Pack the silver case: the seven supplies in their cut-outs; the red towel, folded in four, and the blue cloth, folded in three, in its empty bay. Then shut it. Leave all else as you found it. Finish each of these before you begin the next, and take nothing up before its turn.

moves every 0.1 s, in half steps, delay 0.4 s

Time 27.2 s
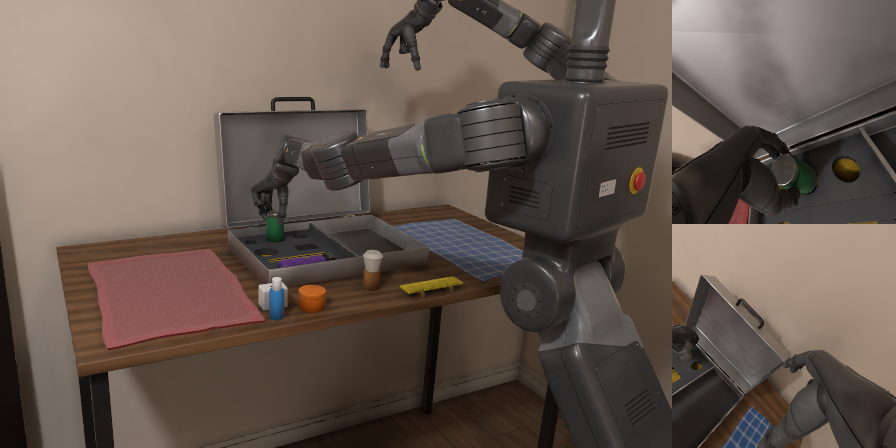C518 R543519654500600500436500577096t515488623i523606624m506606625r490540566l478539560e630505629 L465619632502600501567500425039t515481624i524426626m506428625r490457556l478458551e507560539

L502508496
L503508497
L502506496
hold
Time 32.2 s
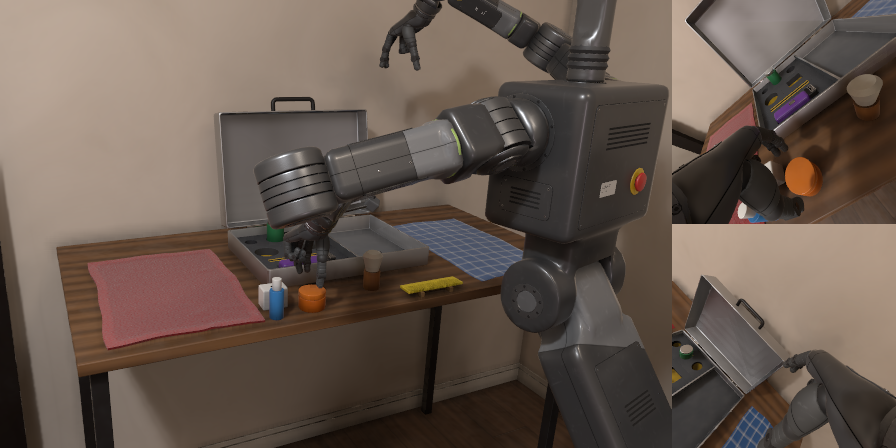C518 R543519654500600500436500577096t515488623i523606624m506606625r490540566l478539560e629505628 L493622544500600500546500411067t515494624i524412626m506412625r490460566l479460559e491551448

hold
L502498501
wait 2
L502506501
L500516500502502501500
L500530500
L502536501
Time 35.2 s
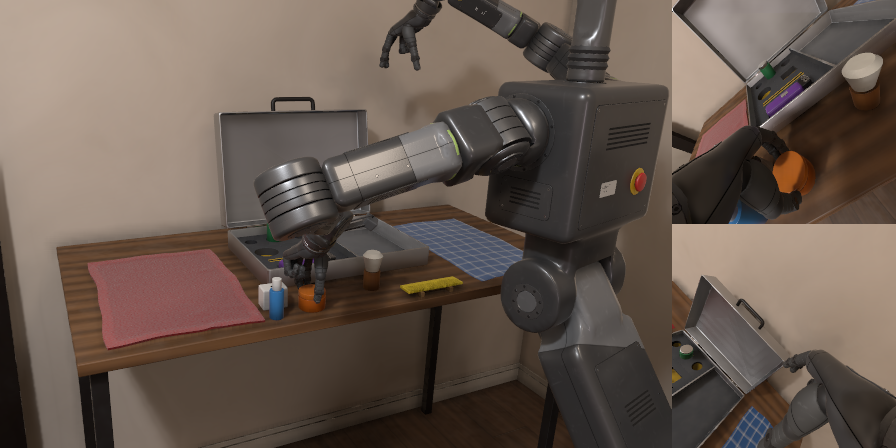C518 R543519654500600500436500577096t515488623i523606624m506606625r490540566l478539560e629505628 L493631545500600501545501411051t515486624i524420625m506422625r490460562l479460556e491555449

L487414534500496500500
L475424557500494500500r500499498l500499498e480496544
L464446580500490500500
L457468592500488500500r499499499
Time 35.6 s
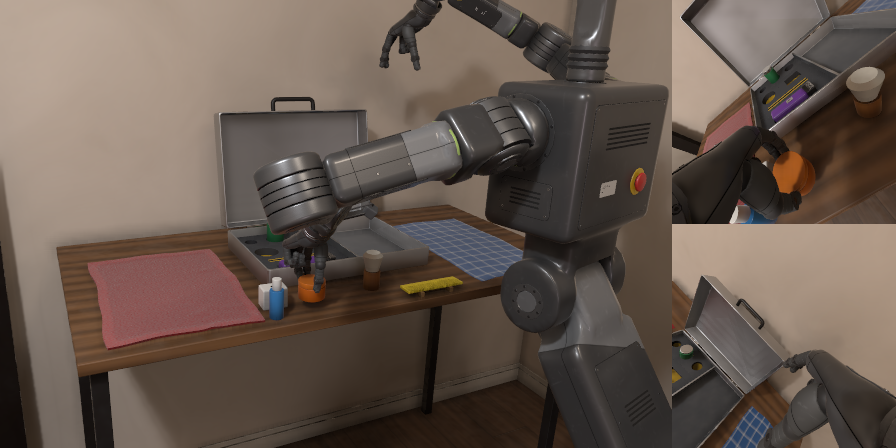C518 R543519654500600500436500577096t515488623i523606624m506606625r490540566l478539560e629505628 L492621546500600501545501411051t515486624i524420625m506422625r490459559l479459553e490552448

L455488596500488500500
L454494598499488502500
L457496597499488502500t501485498r500499499l500500499
L455496596502488501500
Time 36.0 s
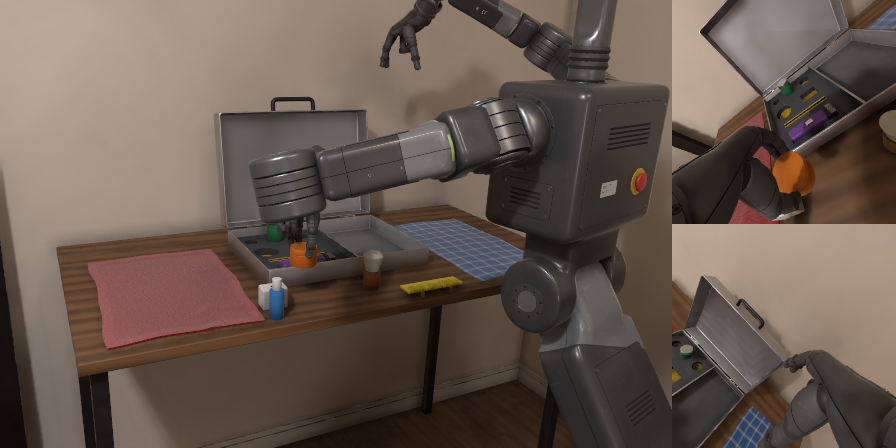C518 R543519654500600500436500577096t515488623i523606624m506606625r490540566l478539560e629505628 L485610560500600501551500414051t515486624i524420625m506422625r490458557l478458552e486554461

L454496598502488501500e501510601
L454496598501488503500
L454500598501488503500
L455510591501488503500
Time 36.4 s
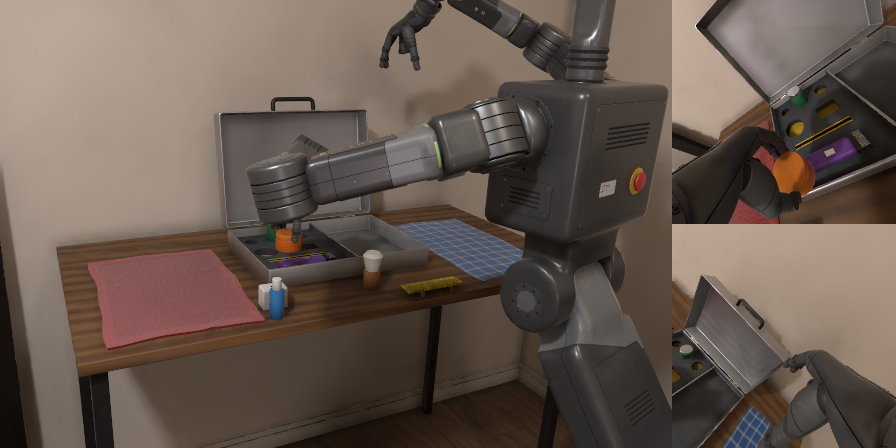C518 R543519654500600500436500577096t515488623i523606624m506606625r490540566l478539560e630505629 L475610580501600500558500418051t515486624i524420625m506422625r490457556l478458551e484559481

L463530573501490503500
L474548554501494503500
L486552527
L494540508
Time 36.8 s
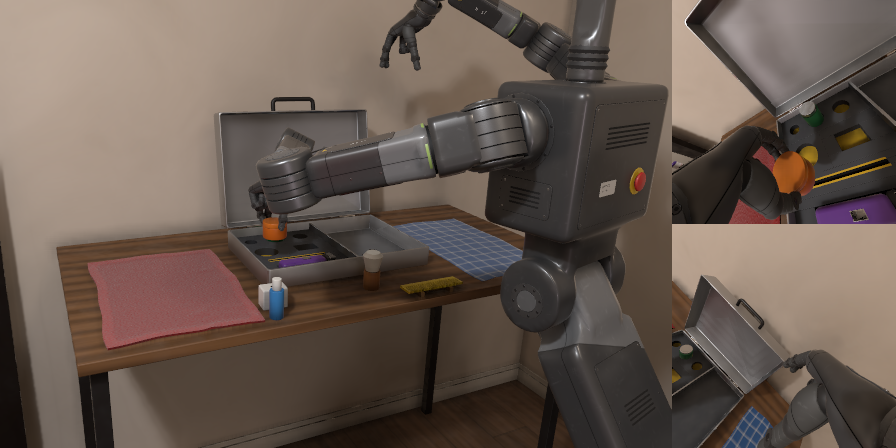C518 R543519654500600500436500577096t515488623i523606624m506606625r490540566l478539560e630505629 L466611600501600500564499423051t515486624i524420625m506422625r490457556l478458551e486561502

L499522497
hold
hold
hold
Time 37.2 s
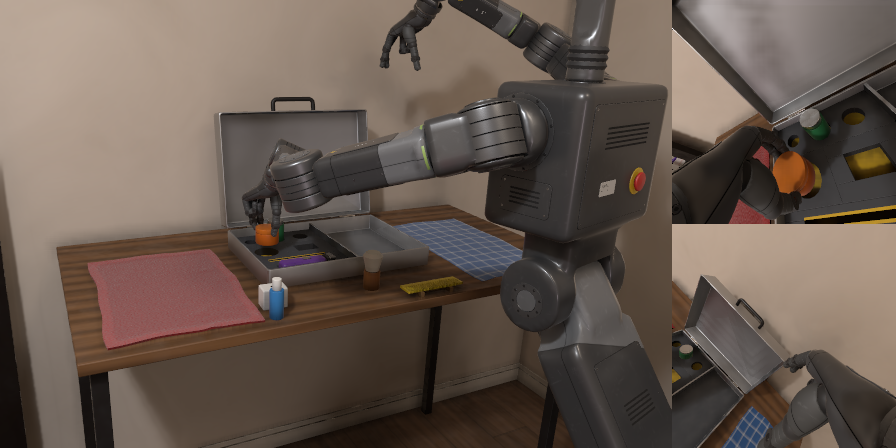C518 R543519654500600500436500577096t515488623i523606624m506606625r490540566l478539560e630505629 L462620608500600500566500425051t515486624i524420625m506422625r490457556l478458551e490564511

hold
L501498498
L501502498500498500500
L500506500498498499500
L502510501
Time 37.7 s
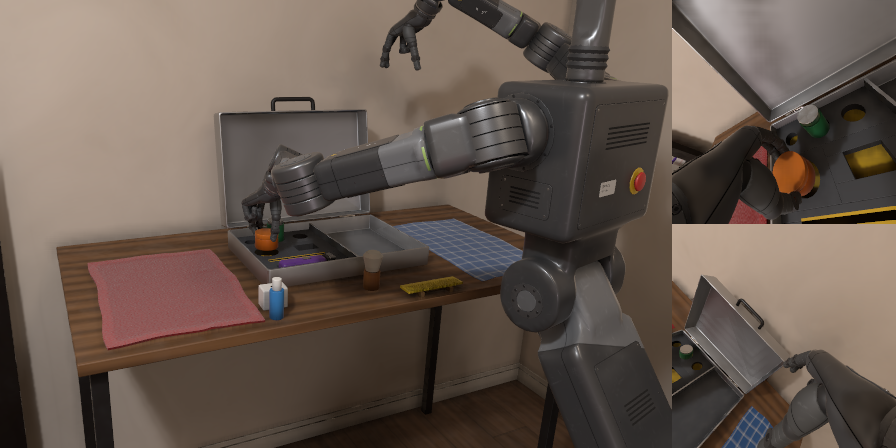C518 R543519654500600500436500577096t515488623i523606624m506606625r490540566l478539560e630505629 L462621607500600500566500425051t515486624i524420625m506422625r490457556l478458551e490565511

L500510500498500499500
L503510499
L503508499
L503508499
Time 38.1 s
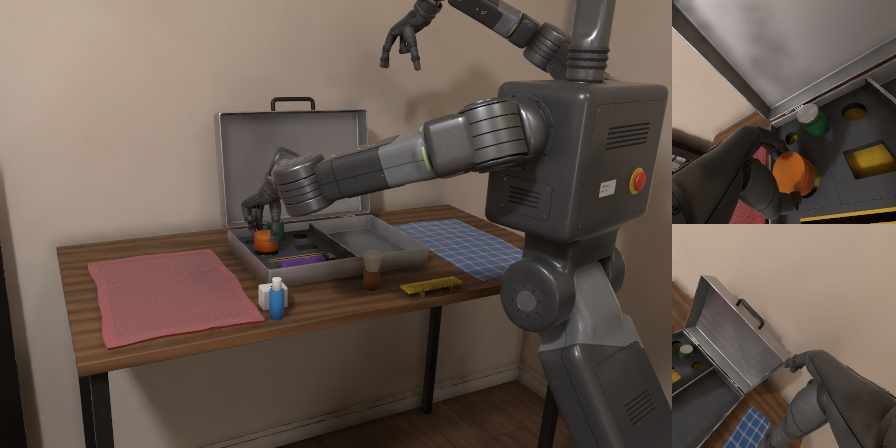C518 R543519654500600500436500577096t515488623i523606624m506606625r490540566l478539560e630505629 L461622608500600499567499426051t515486624i524420625m506422625r490457556l478458551e491566511

L501508498
L501510498
L501510498
L503510499e502498505
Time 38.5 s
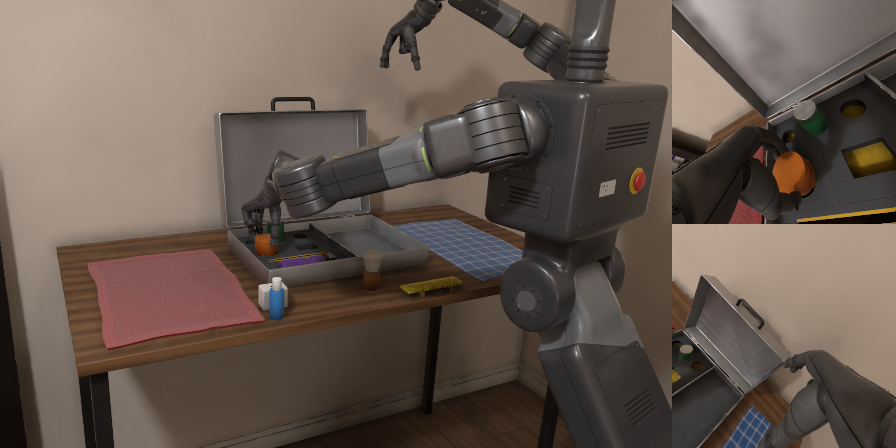C518 R543519654500600500436500577096t515488623i523606624m506606625r490540566l478539560e630505629 L462625608500600499567499426051t515486624i524420625m506422625r490457556l478458551e492567512

L503508499
L501508498
L502508496
L501504498
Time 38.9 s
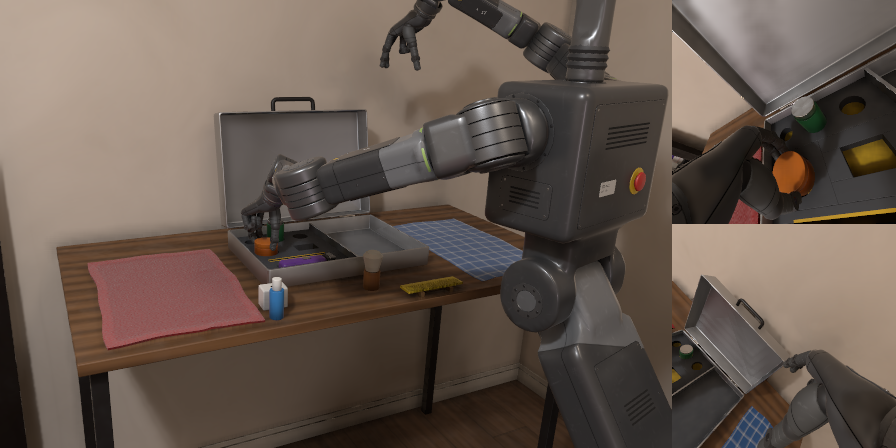C518 R543519654500600500436500577096t515488623i523606624m506606625r490540566l478539560e630505629 L462628608500600499567499426051t515486624i524420625m506422625r490457556l478458551e492567512

L503502499
hold
hold
L501498498
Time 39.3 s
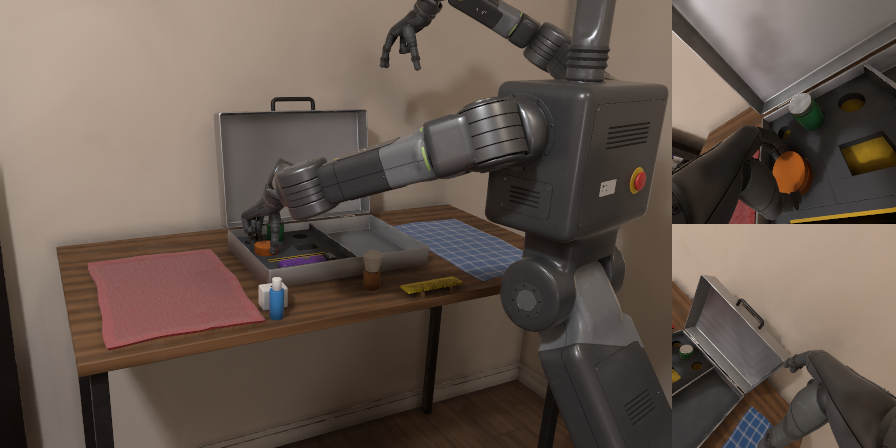C518 R543519654500600500436500577096t515488623i523606624m506606625r490540566l478539560e630505629 L461629608500600499567499426051t515487624i524420625m506422625r490457556l478458551e492567513

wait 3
Lt501491499i500504500m500504499
Lt500498500i500501500m500501500
Lt500501500i500499500m500499500
Lt500501500i500498500m500499500
Lt500502500i500498500m500498500
Lt500502500i500497500m500497500
Lt500504500i500496500m500494500r500501502l500501502
Lt500503500r500501504l500501503
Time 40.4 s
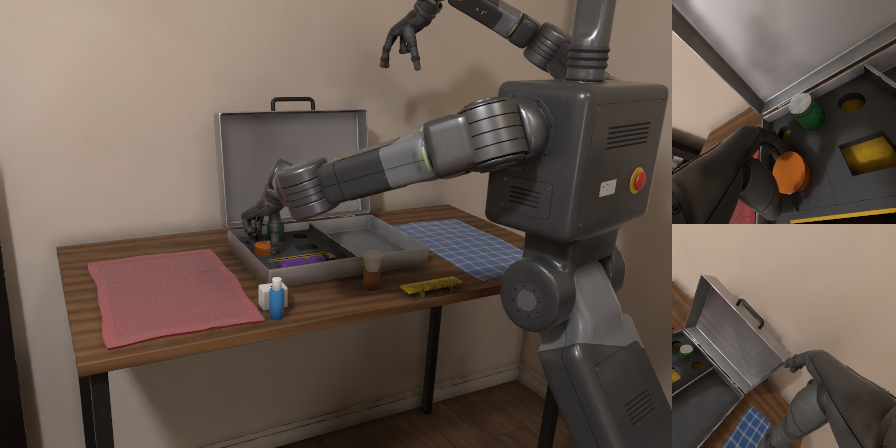C518 R543519654500600500436500577096t515488623i523606624m506606625r490540566l478539560e630505629 L461629607500600499567499426055t515489624i524418625m506420625r490457556l478458551e492568513

Lr500503505l501502506
Lr500501506l501501504
Lr500500504l500500503
Lr500499503l500500502
L503492499r500500502
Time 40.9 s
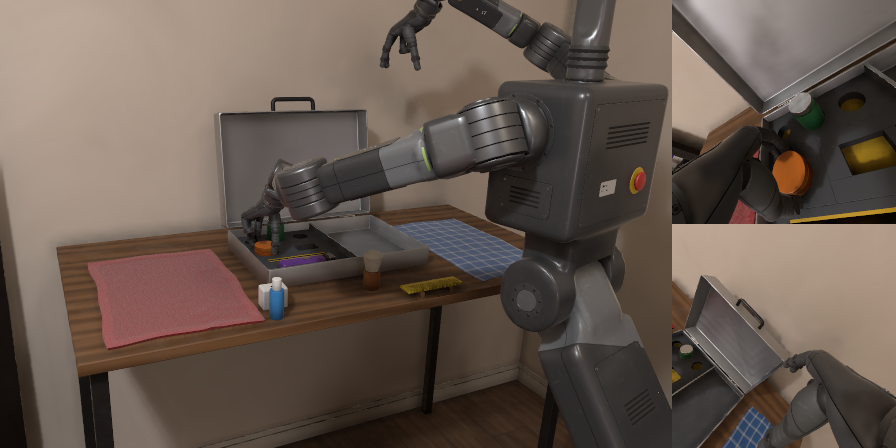C518 R543519654500600500436500577096t515488623i523606624m506606625r490540566l478539560e630505629 L461629607500600499567499426063t515492624i524414625m506415625r490459560l478460554e492568513

L505482498r500500502
L514466493500498500500t500499500l501500501
L533452480500496500500r500500501
L557448466500492500500i500501500m500501500
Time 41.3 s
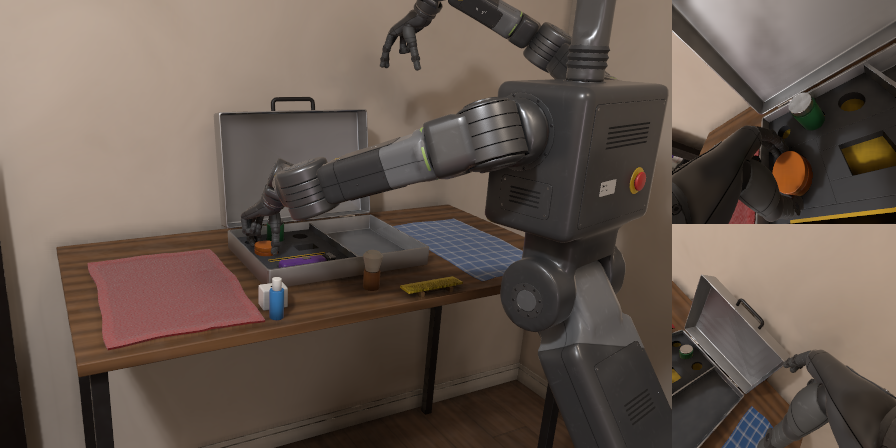C518 R543519654500600500436500577096t515488623i523606624m506606625r490540566l478539560e630505629 L461629607500600499567499426063t515493624i524414625m506414625r490459564l478460558e492567513

L579458456500490500500l500501501
L592468451500490500500t500499500
L598472447500490500500e491500465
L600472448498488499500t500498500i500502500m500501500e494498475
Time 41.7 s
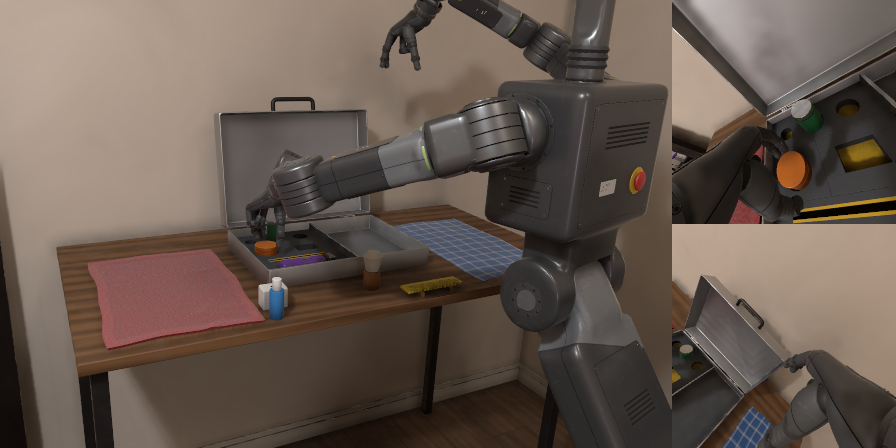C518 R543519654500600500436500577096t515488623i523606624m506606625r490540566l478539560e630505629 L468621604500600499569499428063t515492624i524414625m506414625r490459566l479460559e490566507

L598474447498488499500t501493500i499504500m500503500r500500499l500500499e497502483
L598474447498490499500t500498500i500501500m500501500r500501500l501500500e500506489
L599474446501490498500m500501500e503508497
L598474447501488498500i500500501r500500501l500500501e506510507
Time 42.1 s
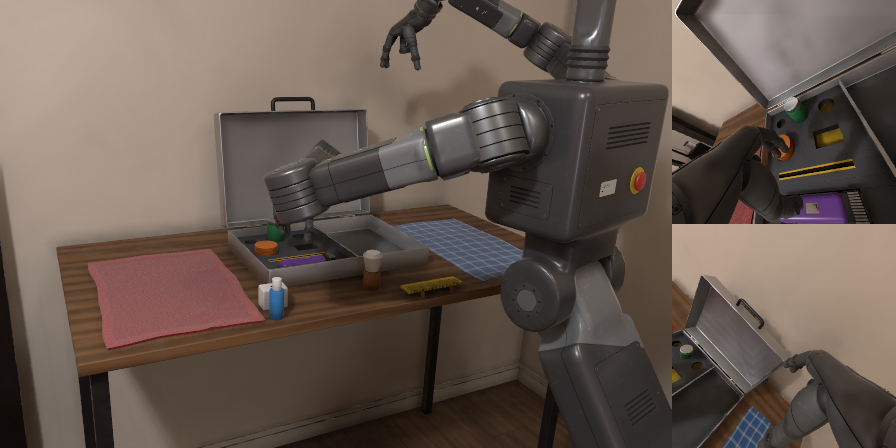C518 R543519654500600500436500577096t515488623i523606624m506606625r490540566l478539560e630505629 L486615594500600500574500433061t515491624i524416625m506415625r490459566l479461560e488566500

L598474447498488499500i500501500
L597476449498490499500t500499500m500501500
L592482451498490499500t500499500
L575494459498492499500
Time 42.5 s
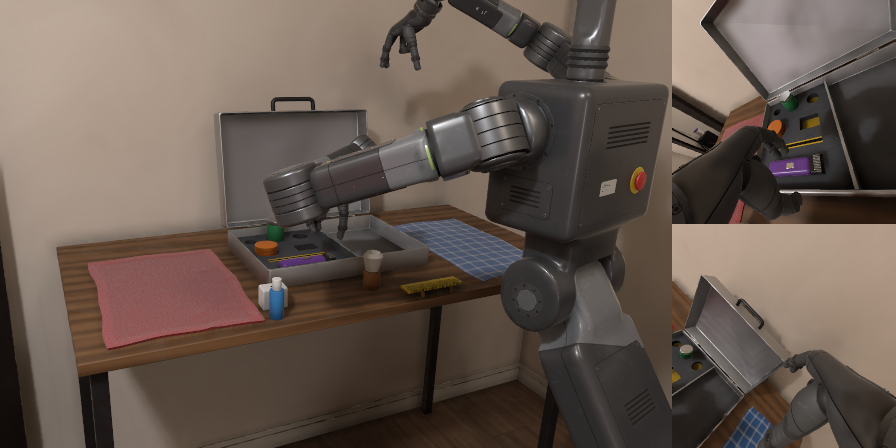C518 R543519654500600500436500577096t515488623i523606624m506606625r490540566l478539560e630505629 L506610584500600501579500439057t515489624i524417625m506417625r490460566l479461560e488567498

L547512477
L522522490498498499500
L506516496
hold
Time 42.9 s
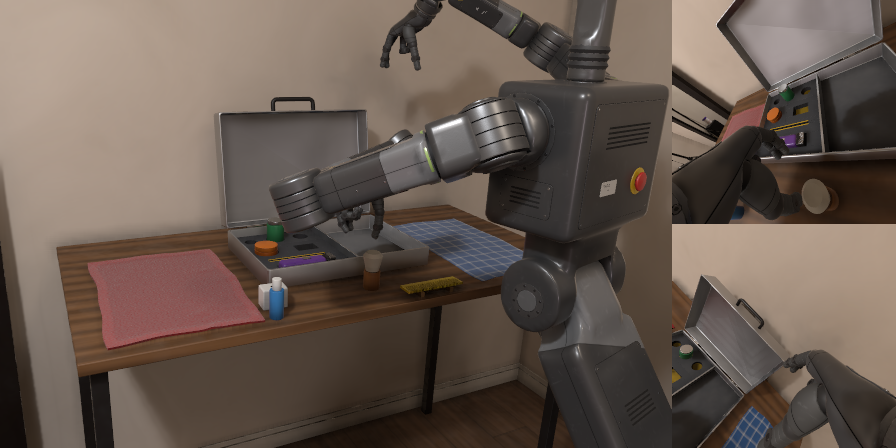C518 R543519654500600500436500577096t515488623i523606624m506606625r490540566l478539560e630505629 L523606575500600501583500445055t515488624i524418625m506418625r490460566l478461560e491571503

hold
hold
hold
hold
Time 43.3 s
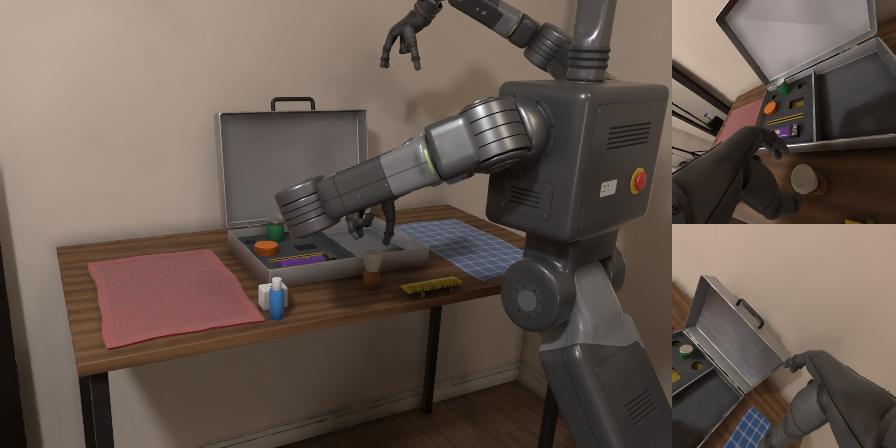C518 R543519654500600500436500577096t515488623i523606624m506606625r490540566l478539560e630505629 L526610573500600500584500446055t515488624i524418625m506418625r490460566l478461560e492574504

L501498498
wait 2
L503512497502500501500e499498497
L503526497
L503540497
L503548499
L501546498
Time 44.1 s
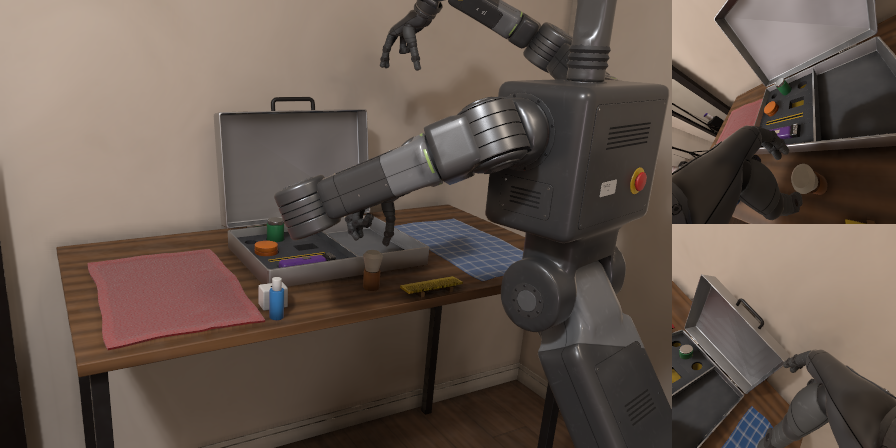C518 R543519654500600500436500577096t515488623i523606624m506606625r490540566l478539560e630505629 L526610573500600500584500446055t515488624i524418625m506418625r490460566l478461560e492574503

L501534498
L501518498
hold
hold
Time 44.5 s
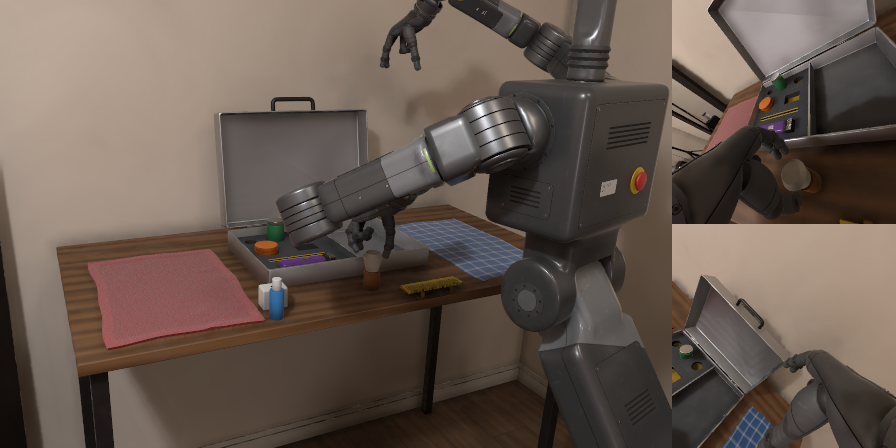C518 R543519654500600500436500577096t515488623i523606624m506606625r490540566l478539560e630505629 L526620573500600500584500446055t515488624i524418625m506418625r490460566l478461560e493577501

Lt500497500i500503500m500503500
Lt500495500i500505500m500505500
Lt500495500i500505500m500505500
Lt500496500i500505500m500505500
Lt500496500i500505500m500505500
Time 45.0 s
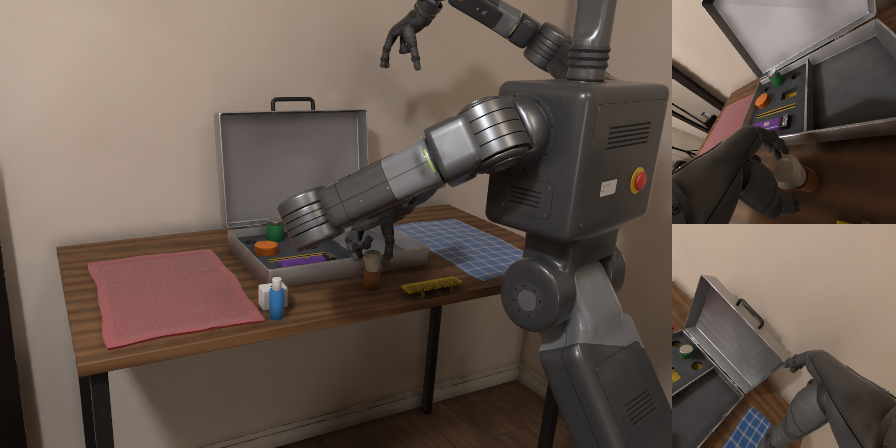C518 R543519654500600500436500577096t515488623i523606624m506606625r490540566l478539560e630505629 L526622573500600500584500446054t515488624i524419625m506418625r490460566l478461560e494578500

Lt500496500i500505500m500505500
Lt500496500i500504500m500505500
Lt500501500i500499500m500505500
Li500499500m500505500
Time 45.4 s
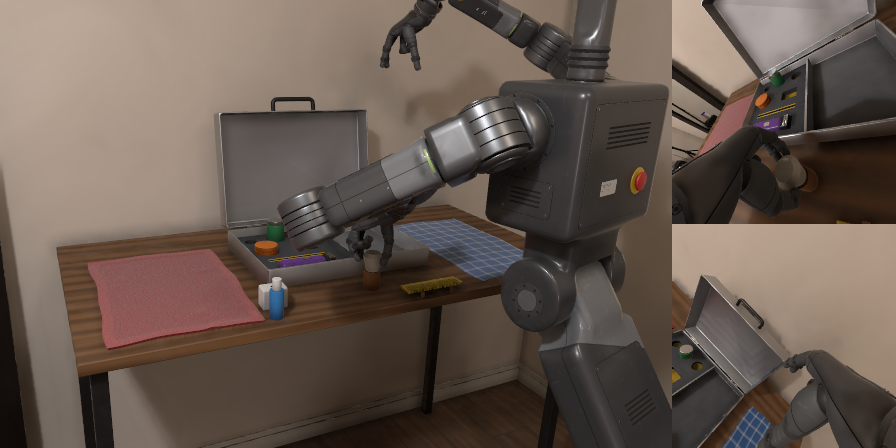C518 R543519654500600500436500577096t515488623i523606624m506606625r490540566l478539560e630505629 L526622573500600501584500446042t515482624i524426625m506425625r490460566l478461560e494578500

Lt500499500i499500500m500501500
Lt500493499i500503500m500500499r500500499l500500499
Lt500491499i500504500m500501499r500500497l501500497
hold
